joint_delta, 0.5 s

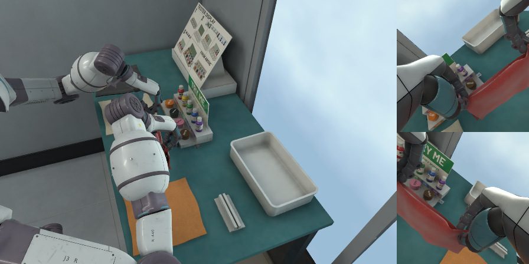R joints 95 30 -64 127 43 -103 70, 619 24 190, 0 0 -100, 99 15 0, 5, tips 19 49 152, 31 72 155, 6 78 153. L joints 64 45 -20 133 47 -102 36, 621 221 194, 0 0 -100, -98 17 0, 0, tips 23 -55 150, 29 -72 154, 6 -67 154. Torso joints 409. Base. Camera 457 -675 968, 28 65 -70, 93 -36 4

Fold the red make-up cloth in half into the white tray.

R499571537486536549439495t505525490i498482492m500494498 L602459385461476488563500t501482492i500516493m501509495 B500500500
